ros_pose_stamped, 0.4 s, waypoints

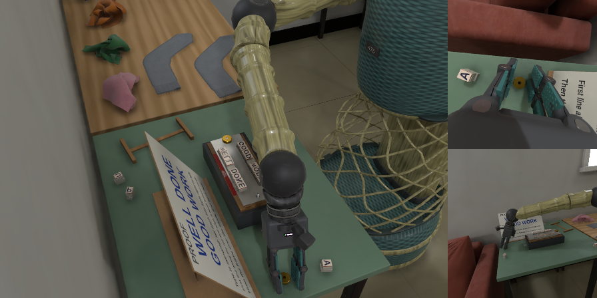R 719 504 31, 8 42 -91, 98 -19 0, 31. Camera 973 863 822, -24 -67 -70, -94 35 -2
pose: {position: {x: 0.7192, y: 0.5036, z: 0.0308}, orientation: {x: -0.754, y: -0.620, z: -0.168, w: 0.139}}
gripper: {position: 0.0309}

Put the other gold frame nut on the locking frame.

pose: {position: {x: 0.7196, y: 0.5035, z: 0.0276}, orientation: {x: -0.754, y: -0.620, z: -0.169, w: 0.138}}
